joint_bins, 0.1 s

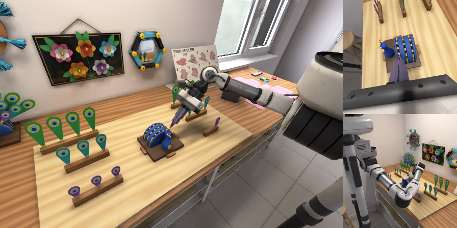R joints 83 67 -91 123 -80 76 -52, 617 15 116, 1 64 -77, 100 -1 1, 1. Torso joints 627. Base. Camera 235 368 527, 61 -52 -59, -60 -80 8

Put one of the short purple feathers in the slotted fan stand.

128 128 128 128 128 128 128 47 128 128 128 128
